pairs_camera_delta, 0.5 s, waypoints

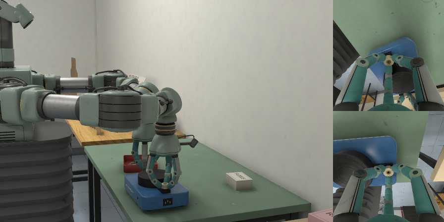R -4 212 1262, 0 99 16, -23 16 -96, 19, tips 0 -17 146, 16 8 146, -15 9 146. L -69 185 1434, -1 99 16, 89 -7 45, 18, tips 0 17 146, 14 -8 146, -16 -9 146. Base. Camera 489, 0 -99 -16

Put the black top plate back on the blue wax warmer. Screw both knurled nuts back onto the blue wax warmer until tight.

R: position x=+0 y=+1 z=-1 rotation rx=-0.2 ry=+74.3 rz=+12.1 grip=-15 thumb thumb_x=+0 thumb_y=+8 thumb_z=-3 index index_x=-9 index_y=-5 index_z=-4 middle middle_x=+9 middle_y=-8 middle_z=-6 | L: position x=+2 y=+1 z=-1 rotation rx=-0.7 ry=+74.4 rz=+12.2 grip=-15 thumb thumb_x=+0 thumb_y=-9 thumb_z=-4 index index_x=-10 index_y=+5 index_z=-5 middle middle_x=+10 middle_y=+6 middle_z=-5 | base forward=+0 left=+0 turn_left=+0.0
